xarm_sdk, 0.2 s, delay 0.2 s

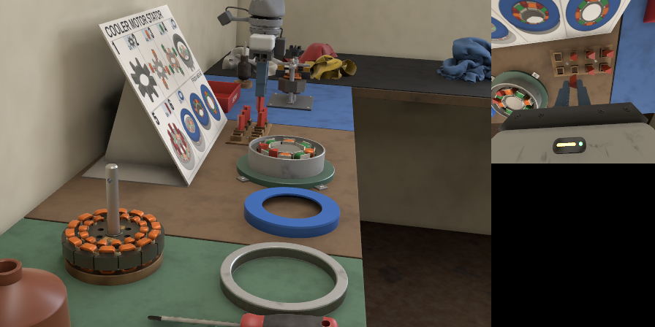R 564 -458 110, 0 -1 -100, -13 -99 1, 14. Camera 581 747 382, 1 -94 -34, -100 -2 5
arm.set_servo_cartesian([563.9, -458.1, 109.7, 179.6, -0.3, -7.5])
arm.set_gripper_position(107)

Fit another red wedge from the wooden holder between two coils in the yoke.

arm.set_servo_cartesian([556.1, -427.5, 121.9, 180.0, -0.3, -30.7])
arm.set_gripper_position(61)
